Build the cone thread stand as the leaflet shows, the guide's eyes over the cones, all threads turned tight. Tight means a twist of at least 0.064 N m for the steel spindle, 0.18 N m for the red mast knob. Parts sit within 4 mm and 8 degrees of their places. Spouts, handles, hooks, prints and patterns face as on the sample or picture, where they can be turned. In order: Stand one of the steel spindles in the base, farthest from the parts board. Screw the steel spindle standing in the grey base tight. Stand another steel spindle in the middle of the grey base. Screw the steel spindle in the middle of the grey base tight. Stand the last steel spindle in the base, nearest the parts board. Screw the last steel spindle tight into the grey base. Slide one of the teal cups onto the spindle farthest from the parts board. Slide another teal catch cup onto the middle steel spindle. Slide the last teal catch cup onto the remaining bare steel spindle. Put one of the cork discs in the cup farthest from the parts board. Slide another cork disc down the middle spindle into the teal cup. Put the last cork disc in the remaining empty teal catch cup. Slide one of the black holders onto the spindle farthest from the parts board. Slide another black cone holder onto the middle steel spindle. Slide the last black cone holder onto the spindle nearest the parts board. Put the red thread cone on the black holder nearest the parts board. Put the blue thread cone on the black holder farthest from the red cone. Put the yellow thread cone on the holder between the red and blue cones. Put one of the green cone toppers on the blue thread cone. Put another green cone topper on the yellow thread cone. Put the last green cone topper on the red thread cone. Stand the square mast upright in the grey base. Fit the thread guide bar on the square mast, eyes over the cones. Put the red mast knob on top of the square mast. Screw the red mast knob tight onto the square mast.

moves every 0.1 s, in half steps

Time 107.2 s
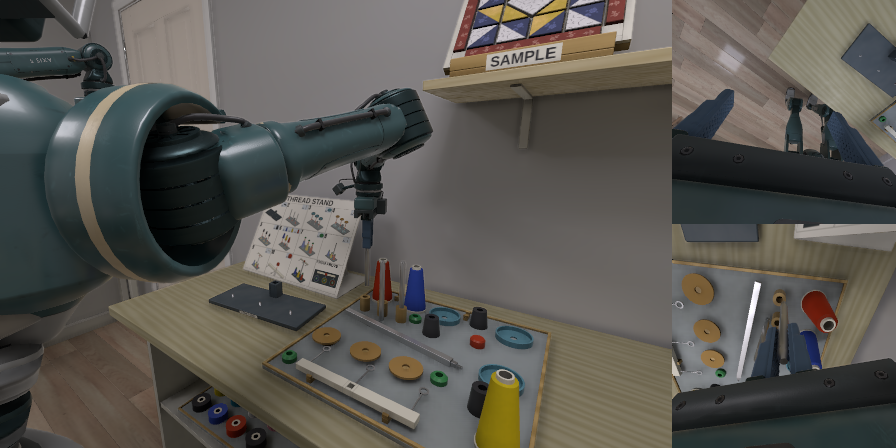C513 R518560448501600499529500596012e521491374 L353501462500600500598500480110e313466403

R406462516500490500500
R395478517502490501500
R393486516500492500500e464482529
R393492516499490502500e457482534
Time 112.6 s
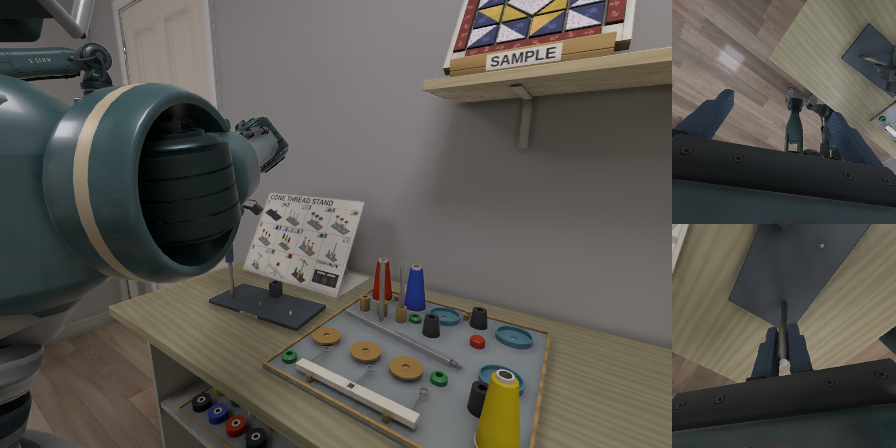C513 R426575464500600500517500401012e464498403 L353501462500600500598500480110e313466403

R506504500499608502500
R506504500499608502500
R506504500499608502500
R504506498499602502510
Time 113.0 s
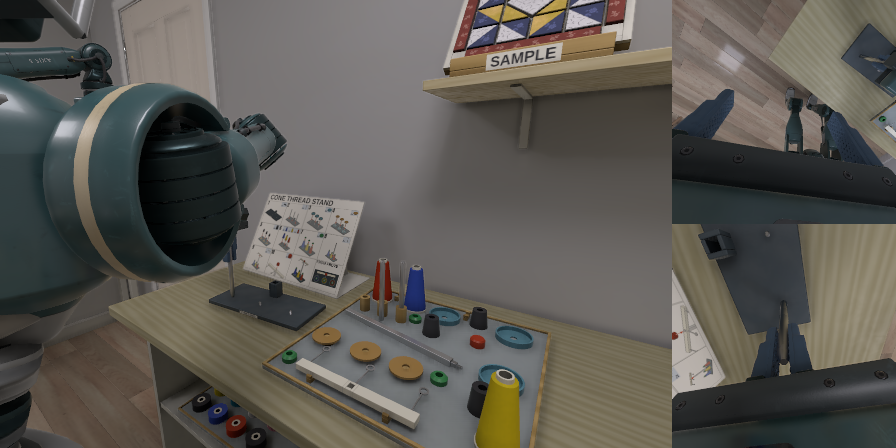C513 R426575464500600501442501418013e463497403 L353501462500600500598500480110e313466403

R504506498499564502500
R502502501499524502500
hold
R498500499
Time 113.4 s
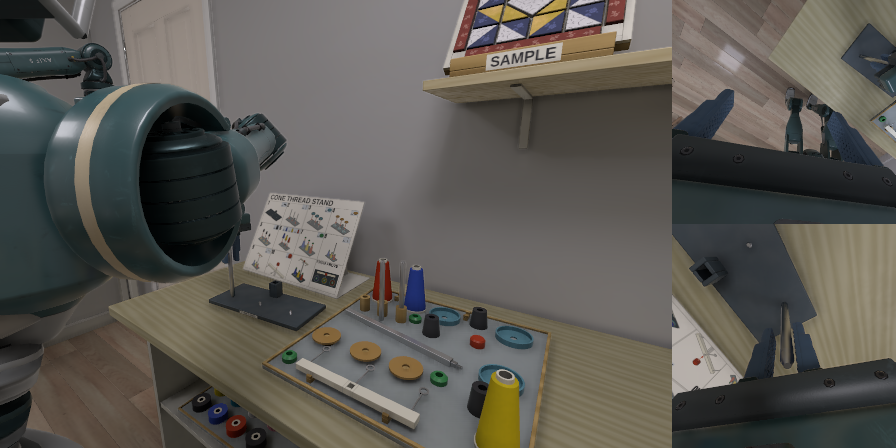C513 R426576464500600500427500431022e463497403 L353501462500600500598500480110e313466403

hold
hold
R500500500502454501500
R500500500502408501500
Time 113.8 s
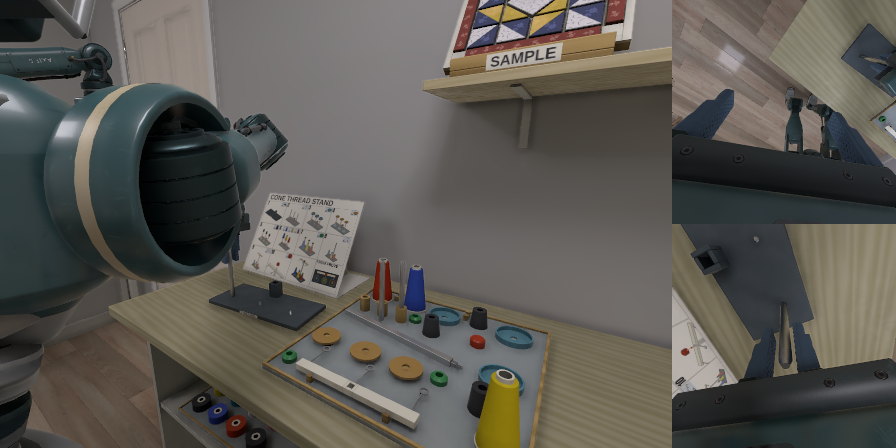C513 R426576464499600500445500417022e464497403 L353501462500600500598500480110e313466403

R502500501503390500500
R500500500503388500500
R500500500501388498500
R500500500501388498500
